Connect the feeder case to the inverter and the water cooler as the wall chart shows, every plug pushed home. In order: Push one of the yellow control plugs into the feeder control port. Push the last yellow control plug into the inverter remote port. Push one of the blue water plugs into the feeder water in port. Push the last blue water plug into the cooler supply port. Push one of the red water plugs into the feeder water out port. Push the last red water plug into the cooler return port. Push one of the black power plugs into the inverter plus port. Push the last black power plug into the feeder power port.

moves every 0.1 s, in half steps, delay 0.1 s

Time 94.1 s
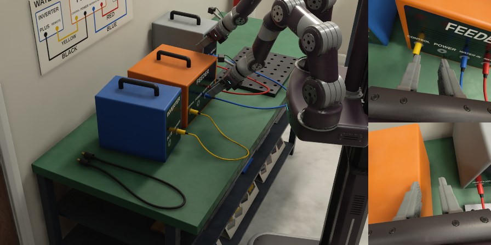C534 R514728734434570527537499593032e591636694 L523747661434571523532499595033e581646621

R454428410500492504500 L466492389499490502500
R459432410500492504500 L468496390498490499500
R461432409499492504500 L468500390497490497500
R465432406499492502500 L466504389498490495500
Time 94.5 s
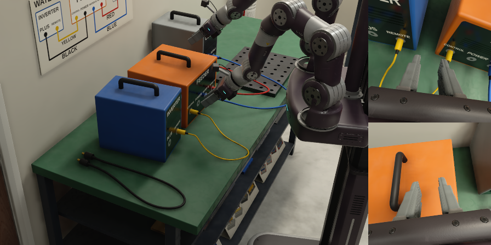C534 R506716719431569524533500594032e595631684 L517747642433572519527500596033e579644608

R465436404499492502500 L468508390498490493500
R468438403500494500500 L468510390496490492500
R471438400498494499500 L473510400496490492500
R474440398497492497500 L478508421496492492500
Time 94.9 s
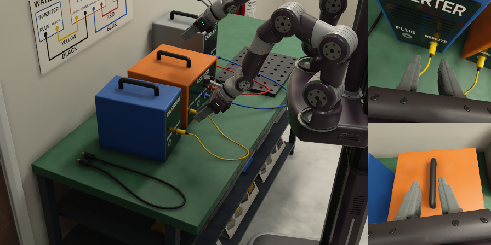C534 R499703700431569522529499596032e599629677 L510749621437576515522499598033e577644596

R477442400497492497500 L487506448
R480444399498492495500 L494502476
R483444398498492495500
R486446394496492492500
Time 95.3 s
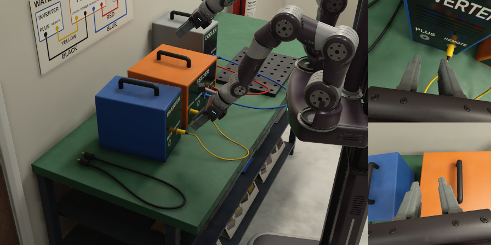C534 R494691679432571518525499597032e599626672 L508750614438577513520500598033e576644593

R486448394497492490500 L503498499
R488448393495490490500
R491454405496492492500
R494464425496494494500
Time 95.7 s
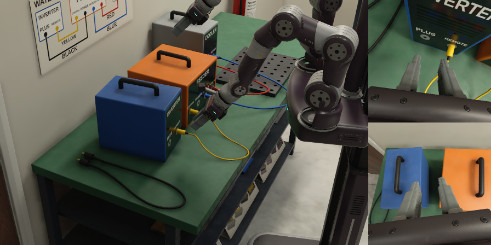C534 R491681659436576513519500598032e595625666 L508750614438577512520500598033e576644593

R497476452498496495500
R500488477
hold
hold
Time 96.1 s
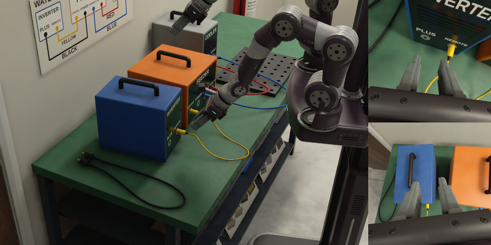C534 R490678652438577511518500598032e593625664 L508750614438577512520500598033e576644593

hold
hold
hold
R500500500 L501500498
hold
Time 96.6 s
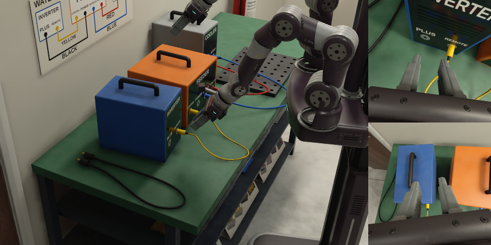C534 R490678652438577511518500598032e593625664 L508750614438577512520500598033e576644593

L500498500
hold
hold
hold
B501504498
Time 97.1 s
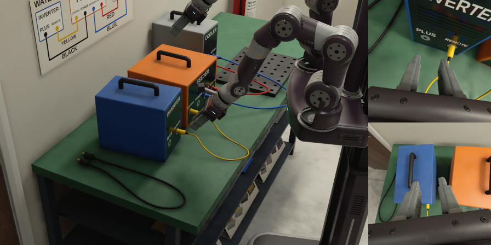C534 R490678652438577511518500598032e593625664 L508750614438577512520500598033e575645593

B503512495
R501498496 B506521492
B508530489
B511538486
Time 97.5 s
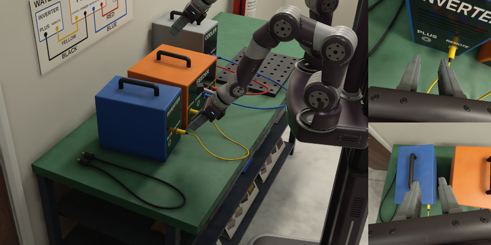C534 R488678650438577512519501598032e590625657 L506750611438577513521500598033e572645587

B513546483
B515552480
B516557478
B518563476
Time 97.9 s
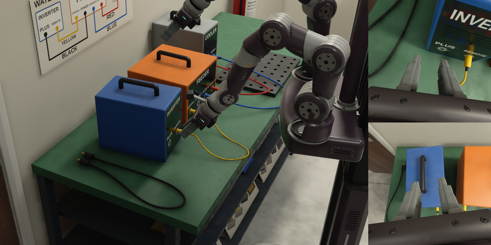C534 R481678638438577515524500597032e583625640 L496750598439577517526500596033e560645571

B519566475
B520569474
L500500496 B520569474
B520570474
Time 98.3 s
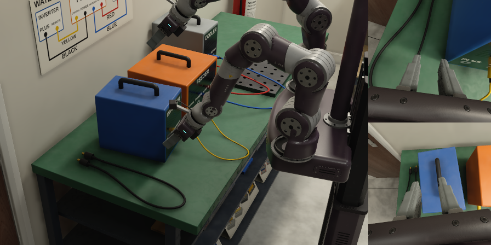C534 R469678623440577520531500595032e571625617 L482750582440577521533500594033e544645550

B520570474
B519567475
B518564475
B517559477
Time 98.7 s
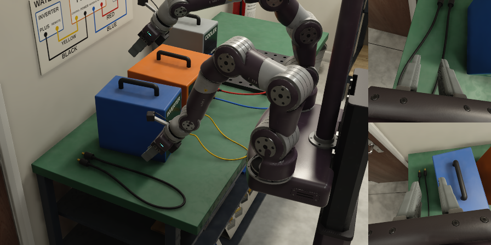C534 R455678606442577525539500592032e558625595 L464750564442578526541500591033e526645530

B516555479
B514548482
B512542484
B509534487
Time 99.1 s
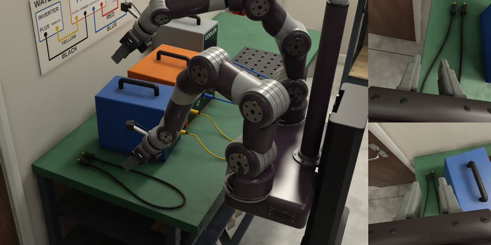C534 R445678596443577528544500590032e547625580 L452750554444578529546500589033e511645516

B506525491
B504516494
hold
hold
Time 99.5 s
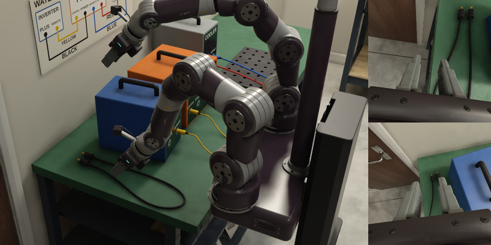C534 R441678593444577529546500589032e544625574 L447750550445577530548500588033e506644512

hold
hold
hold
hold
